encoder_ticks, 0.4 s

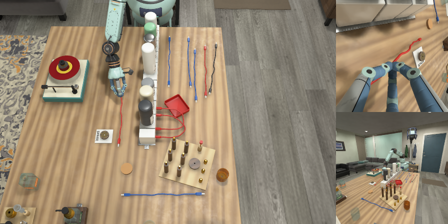R joints 18 55 78 -92 -22 130, 712 -149 86, 66 15 -74, 55 -76 34, 0, tips 0 -6 148, 4 3 149, -6 5 148. Torso joints 285. Base. Camera 1625 114 1469, -50 0 -87, 0 100 0
2250,2675,2939,1001,1803,3528,0,0,-6,148,4,3,149,-6,5,148,285,0,0,2048

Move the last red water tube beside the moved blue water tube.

2244,2610,2961,998,1792,3559,28,0,16,134,-22,-13,126,20,-12,127,285,0,0,2048
